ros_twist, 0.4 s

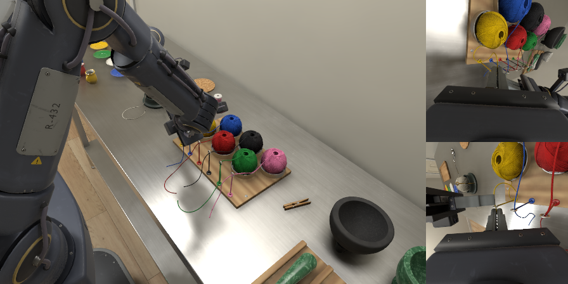R 479 -9 94, 16 68 -71, -2 -72 -69, 2. L 512 3 99, -3 -67 -74, 15 -73 66, 1. Camera 158 -535 609, 48 55 -68, 77 -64 3

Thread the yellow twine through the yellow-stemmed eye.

right_twist: {linear: {x: 0.000, y: 0.000, z: 0.001}, angular: {x: 0.00, y: 0.01, z: 0.00}}
right_gripper: {position: 0.000}
left_twist: {linear: {x: 0.000, y: 0.000, z: 0.000}, angular: {x: 0.00, y: 0.00, z: 0.00}}
left_gripper: {position: 0.015}
